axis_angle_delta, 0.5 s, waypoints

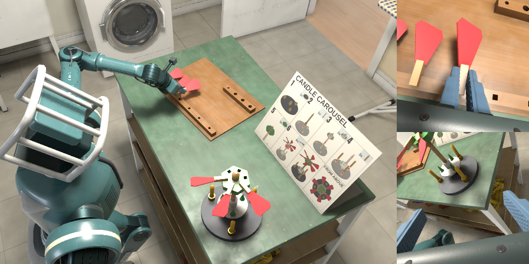R 318 -363 215, 57 65 -50, 58 -75 -31, 110. L 467 468 78, 59 23 -77, 37 -93 1, 11. Base. Camera 224 -644 1180, 17 61 -77, 96 -27 0

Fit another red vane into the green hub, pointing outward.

right position: 0.0 0.0 0.0
left position: 0.3 -1.4 3.8; rotation: 0.33 -0.02 -0.95 0.8; gripper: 0.0
base: 0.0 0.0 0.0
